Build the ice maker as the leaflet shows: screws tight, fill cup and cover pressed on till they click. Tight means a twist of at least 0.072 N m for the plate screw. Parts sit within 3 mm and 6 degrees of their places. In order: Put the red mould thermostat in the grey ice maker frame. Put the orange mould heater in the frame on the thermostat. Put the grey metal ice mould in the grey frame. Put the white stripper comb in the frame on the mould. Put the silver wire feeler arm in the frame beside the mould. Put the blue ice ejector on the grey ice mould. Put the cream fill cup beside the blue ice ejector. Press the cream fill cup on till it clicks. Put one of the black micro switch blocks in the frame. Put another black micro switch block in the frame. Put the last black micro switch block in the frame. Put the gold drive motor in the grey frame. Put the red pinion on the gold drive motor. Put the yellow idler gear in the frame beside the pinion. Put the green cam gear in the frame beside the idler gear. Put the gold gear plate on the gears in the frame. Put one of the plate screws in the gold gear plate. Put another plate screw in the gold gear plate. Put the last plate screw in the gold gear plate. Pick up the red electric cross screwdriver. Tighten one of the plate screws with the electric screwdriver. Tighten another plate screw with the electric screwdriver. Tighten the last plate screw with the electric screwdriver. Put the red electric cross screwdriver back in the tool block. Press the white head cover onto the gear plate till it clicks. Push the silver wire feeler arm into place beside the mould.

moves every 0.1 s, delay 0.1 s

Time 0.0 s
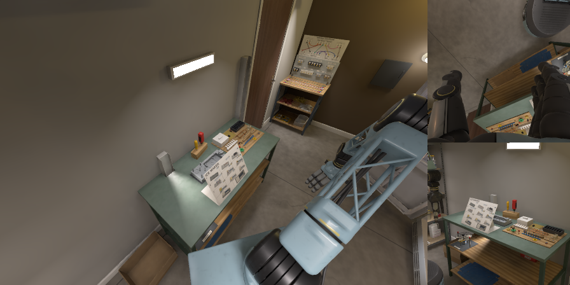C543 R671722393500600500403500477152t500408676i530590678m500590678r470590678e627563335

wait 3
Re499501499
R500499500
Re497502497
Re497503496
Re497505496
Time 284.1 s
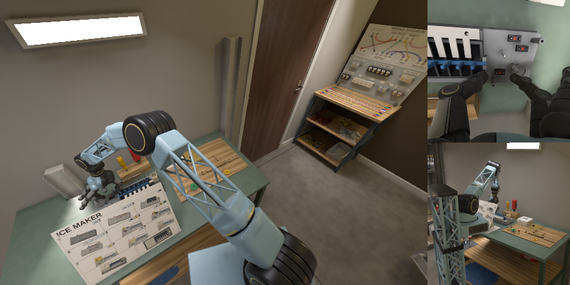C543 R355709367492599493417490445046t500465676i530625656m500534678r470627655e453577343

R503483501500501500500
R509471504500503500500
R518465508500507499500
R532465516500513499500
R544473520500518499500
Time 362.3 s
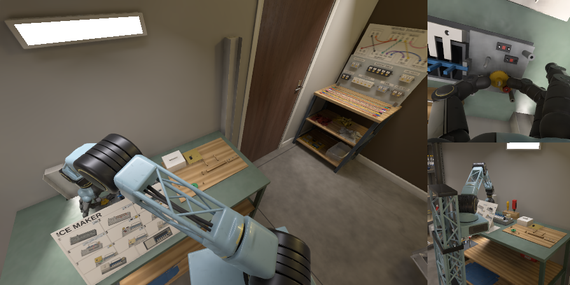C543 R349715359499600499427499431029t500473658i530602673m500525660r470601674e435581316

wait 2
Rt500502499i500499500m500497499
Rt500501500i500499500m500499500
Rt500499500i500501500m500501500
Ri500501500
Rt500498500m500502500
Rt500498500m500502500
Rt500498500m500502500
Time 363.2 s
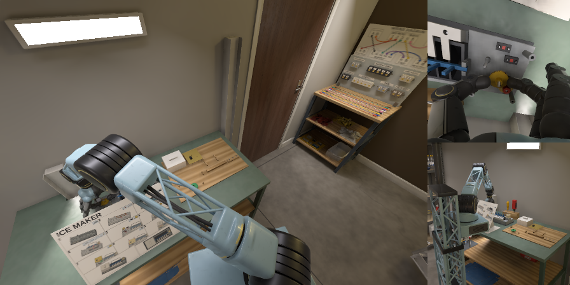C543 R349715359499600499427499431031t500472658i530603673m500526660r470601674e435581316

Rt500498500i500511493r500512493
Ri500514491r500516490
Ri500514490r500516489
R500498500i500511492r500514490
R500494500i500509493r500510492
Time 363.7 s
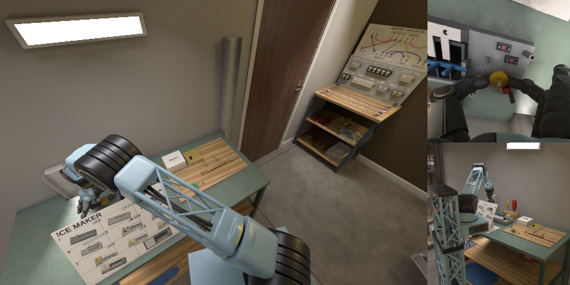C543 R349715359499600499427499431035t500470658i530616664m500528660r470616664e435581316

R501489500i500507494
R501485500
R500485500i500503497
R499487500r500501499
R500490500
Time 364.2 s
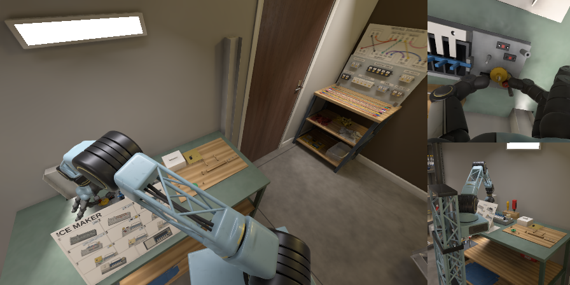C543 R349710359499600499427499431035t500470658i530622660m500528660r470624657e437578316

R501494500
R501496500
hold
hold
hold
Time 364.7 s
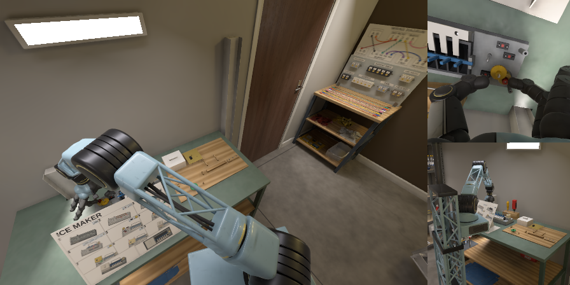C543 R349707359499600499427499431035t500470658i530622659m500528660r470625657e437576316

R501493501t500498500m500502500
R505486503t500494500m500506500
R516480509t500494500m500506500
R527481515
R536486521
R537492521e518478508
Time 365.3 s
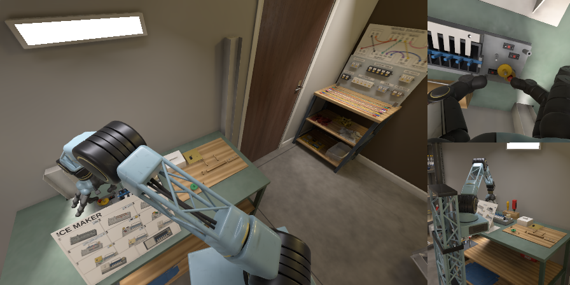C543 R356700363499600500427499431046t500464658i530622659m500534660r470625657e444566318

R531496518
R523498512
R520500511
R523500513
R532499517
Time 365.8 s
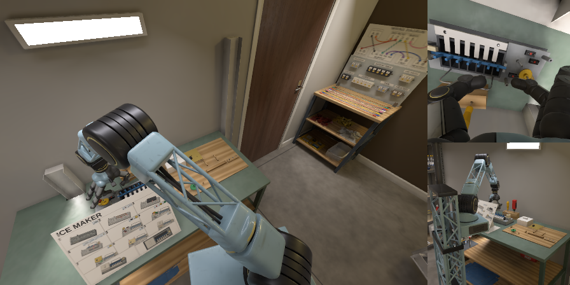C543 R369699370499600499427499431047t500464658i530622659m500534660r470625657e449561321

R542499521
R553500525
R559500526e527480513
R563500524
R564500521500500499500
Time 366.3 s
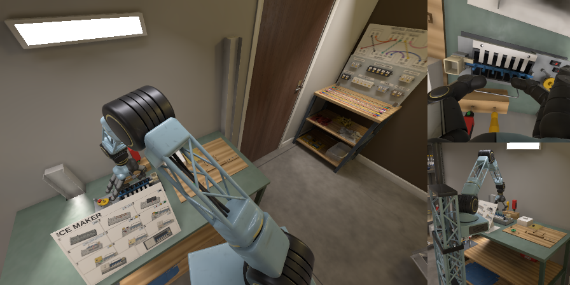C543 R391699381499600500427499431047t500464658i530622659m500534660r470625657e460552327

R565499518
R565499515
R560499509
R552500506e523485504
R539500502
